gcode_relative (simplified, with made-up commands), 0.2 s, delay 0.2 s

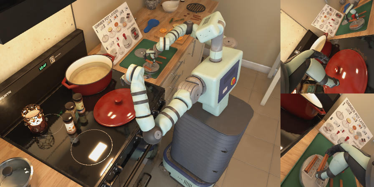R 473 52 995, 1 0 -100, 100 -1 1, 57, tips 12 4 104, 20 74 105, 5 74 105. L 324 419 1105, 0 0 -100, -96 28 0, 62, tips 13 -2 104, 20 -77 106, 5 -76 105. Base. Camera -320 1067 1996, 46 -53 -71, -75 -66 1

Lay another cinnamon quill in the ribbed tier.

T1 G91 G1 X-0.3 Y0.0 Z-15.8 A0.0 B0.0 C0.0 S42.9
